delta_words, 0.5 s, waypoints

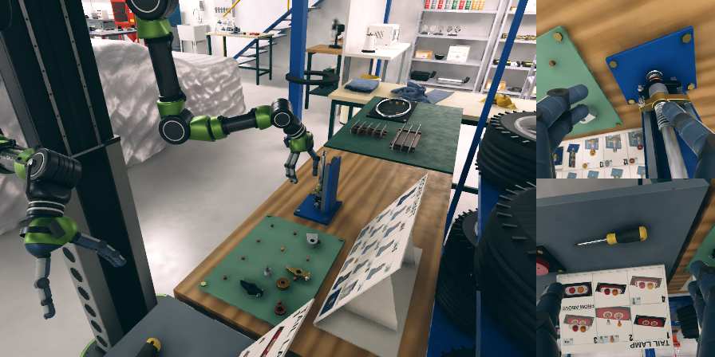R -356 501 465, 50 82 -29, 50 0 86, 126, tips 0 -75 146, 12 74 147, -12 74 147. L 130 555 1006, 11 97 -23, 83 4 56, 77, tips 0 48 146, 12 -46 147, -12 -47 147. Base. Camera 1581, 0 49 87, 100 -1 0

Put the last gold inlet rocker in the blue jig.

R right 1 down 1 near 1 tipaway 0t500500500i500500500m500500500 L left 29 down 43 near 202 tipaway 10 cw 37 tipleft 1 open 3t500501500i500498500m500498500 B500500500
